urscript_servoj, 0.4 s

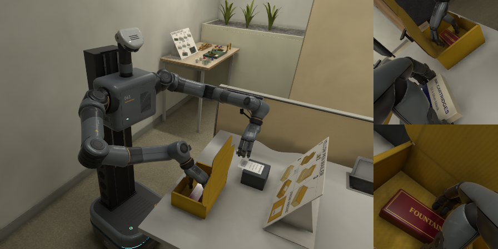R joints 64 53 -86 115 31 -61 84, 559 -41 27, 0 1 -100, 98 19 0, 67, tips 17 5 124, 27 88 125, 6 88 124, -16 89 121. L joints 47 57 -31 84 99 -82 -53, 618 253 123, 0 0 -100, -18 98 0, 73, tips 15 -5 124, 28 -94 125, 6 -95 124, -16 -90 121. Torso joints 548. Base. Camera 1045 -814 875, -52 70 -49, 78 62 5
servoj([1.1184, 0.9187, -1.4991, 2.0008, 0.5398, -1.0724, 1.4576]) # right
rq_move(78) # right
set_thumb([0.017, 0.005, 0.124]) # right
set_index([0.027, 0.088, 0.125]) # right
set_middle([0.006, 0.088, 0.124]) # right
set_ring([-0.016, 0.089, 0.121]) # right
servoj([0.8215, 0.9975, -0.5342, 1.4668, 1.7341, -1.4269, -0.9253]) # left
rq_move(60) # left
set_thumb([0.015, -0.005, 0.124]) # left
set_index([0.028, -0.094, 0.125]) # left
set_middle([0.006, -0.095, 0.124]) # left
set_ring([-0.016, -0.090, 0.121]) # left
set_torso([0.548])
set_base([0.000, 0.000, 0.0000])

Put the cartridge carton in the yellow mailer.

servoj([1.1751, 1.0154, -1.4178, 2.1175, 0.6564, -1.1244, 1.4378]) # right
rq_move(87) # right
set_thumb([0.017, 0.007, 0.124]) # right
set_index([0.027, 0.085, 0.125]) # right
set_middle([0.006, 0.085, 0.124]) # right
set_ring([-0.016, 0.086, 0.121]) # right
servoj([0.6484, 1.1529, -0.4673, 1.8606, 1.7674, -1.3296, -0.7254]) # left
rq_move(99) # left
set_thumb([0.019, -0.033, 0.122]) # left
set_index([0.027, -0.075, 0.125]) # left
set_middle([0.006, -0.089, 0.124]) # left
set_ring([-0.017, -0.090, 0.121]) # left
set_torso([0.550])
